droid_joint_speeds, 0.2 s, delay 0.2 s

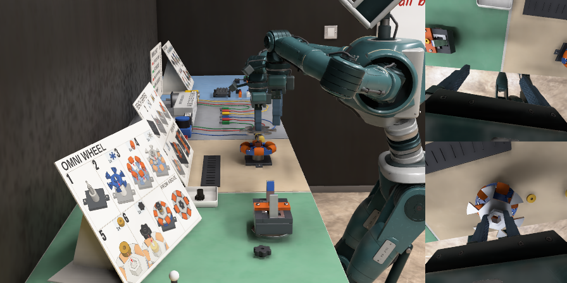R joints 97 32 -97 107 95 -85 66, 421 -93 978, -1 1 -100, 14 -99 -1, 32. L joints 114 67 -93 126 -70 100 -119, 339 259 1088, 0 0 -100, 0 -100 0, 110. Torso joints 404. Base. Camera 258 1963 1454, 15 -96 -25, -99 -15 -2

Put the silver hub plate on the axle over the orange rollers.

[-0.07, -0.02, -0.17, -0.01, -0.11, 0.18, 0.01, 0.80, 0.01, 0.00, 0.00, 0.00, 0.01, 0.01, 0.00, 0.00, -0.003, 0.000, 0.000, 0.00]
